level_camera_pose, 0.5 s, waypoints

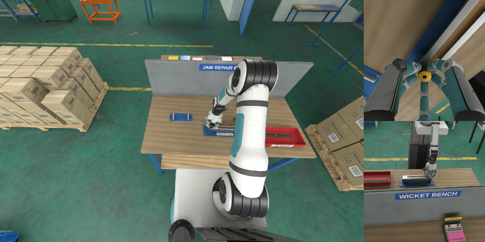R 233 847 542, 0 100 0, -34 0 -94, 31, tips 0 -24 146, 24 -8 146, 14 19 147, -14 20 147, -23 -8 147. Base. Camera 944, 0 83 56, 100 0 0
R558712385500600500466500406031t500500500i500500500m500500500r500500500l500500500 B500500500

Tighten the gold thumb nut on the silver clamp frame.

R558712385500600500448500415011t500508498i491504497m493491496r507490496l510504497
